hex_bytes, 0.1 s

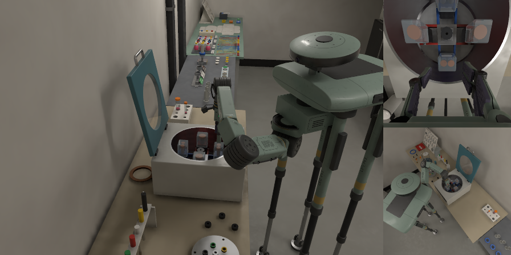R 123 786 1239, -1 100 0, 12 0 99, 67. Base. Camera 1036, 0 52 86, 100 0 0

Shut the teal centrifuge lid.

7FE8007F180080080070C800800800
